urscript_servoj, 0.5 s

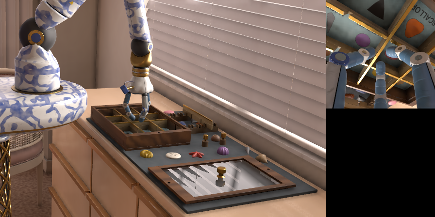R joints 20 35 21 129 -36 20 -58, 414 -9 66, 2 0 -100, 1 100 0, 22, tips 0 -19 146, 17 10 147, -17 9 147. Torso joints 540. Base. Camera -344 -1636 614, 45 85 -27, 89 -44 7
servoj([0.3425, 0.6129, 0.3595, 2.2489, -0.6303, 0.3554, -1.0118])
rq_move(215)
set_thumb([0.000, -0.019, 0.146])
set_index([0.017, 0.010, 0.147])
set_middle([-0.017, 0.009, 0.147])
set_torso([0.540])
set_base([0.000, 0.000, 0.0000])

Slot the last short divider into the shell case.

servoj([0.2770, 0.6860, 0.3364, 1.8873, -0.3706, 0.6322, -0.7019])
rq_move(216)
set_index([0.016, 0.010, 0.147])
set_base([0.000, 0.000, -0.0003])
